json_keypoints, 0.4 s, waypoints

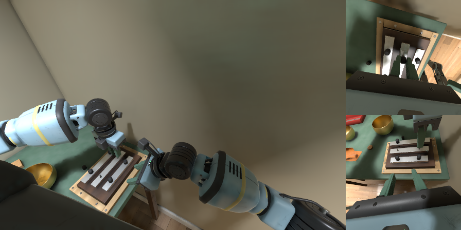R 322 228 961, -6 74 -67, 100 7 0, 44. L 389 358 935, 0 0 -100, -13 -99 0, 15. Base. Camera 125 27 1428, 73 24 -64, 32 -95 0
{"right": {"points": [329.3, 139.3, 1041.4, 290.6, 225.9, 961.3, 354.2, 230.7, 961.1]}, "left": {"points": [389.1, 358.2, 1055.1, 386.4, 340.5, 935.2, 391.0, 375.2, 935.0]}, "base": [0.0, 0.0, 0.000]}

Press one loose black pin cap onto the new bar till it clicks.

{"right": {"points": [328.5, 139.7, 1041.9, 290.2, 226.2, 961.4, 353.8, 230.8, 961.4]}, "left": {"points": [389.0, 359.2, 1052.2, 387.1, 347.9, 932.3, 390.0, 367.9, 932.1]}, "base": [0.1, -0.1, 0.000]}
